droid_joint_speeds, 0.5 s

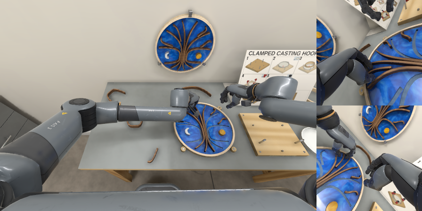R joints 69 109 -101 133 46 -25 53, 485 -331 131, 0 0 -100, 96 26 0, 16, tips 16 30 124, 25 63 125, 6 63 124, -13 40 67. L joints 60 18 -83 88 25 -49 60, 528 -186 35, 7 -7 -100, -74 67 -9, 18, tips 17 -28 124, 25 -62 125, 6 -62 124, -13 -41 67. Torso joints 744. Base. Camera 124 -2 610, 59 -1 -81, -2 -100 0

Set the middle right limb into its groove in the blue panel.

[0.00, 0.00, 0.00, 0.00, 0.00, 0.00, 0.00, 0.83, 0.000, 0.000, 0.000, 0.000, 0.000, 0.000, 0.000, 0.000, 0.000, 0.000, 0.000, 0.000, 0.04, 0.03, 0.04, 0.08, 0.06, -0.07, -0.02, 0.84, -0.002, -0.009, -0.002, 0.000, 0.000, 0.000, 0.000, 0.000, 0.000, 0.000, 0.000, 0.000, 0.000, 0.000, 0.000, 0.000]
